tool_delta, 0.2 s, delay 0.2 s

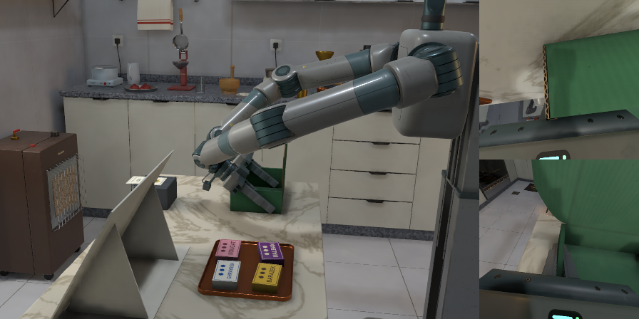R 135 572 1704, 79 60 -10, -12 0 -99, 10. L 107 575 1466, 78 62 -10, 13 0 99, 10. Base. Camera 595, 1 28 96, 100 -2 0

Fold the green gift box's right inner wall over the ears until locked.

R500500506501508499497 L505500510499490499497 B500500500
